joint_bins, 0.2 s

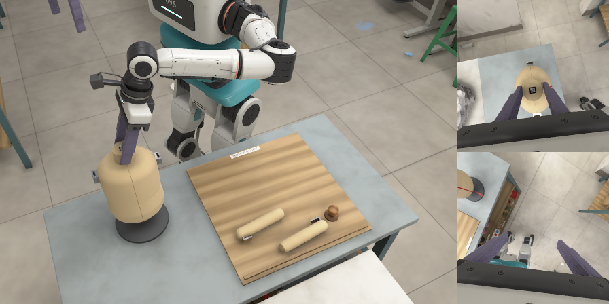R joints 142 31 -113 91 -47 97 -127, 411 -157 428, 0 0 -100, 0 -100 0, 128. L joints 116 54 -101 89 -79 81 12, 563 293 319, 31 -13 -94, -39 -92 0, 53. Torso joints 379. Base. Camera 865 951 1078, -47 -46 -75, -70 71 0

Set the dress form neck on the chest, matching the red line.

128 128 128 128 128 128 128 255 128 128 128 128 128 128 128 135 128 128 128 128
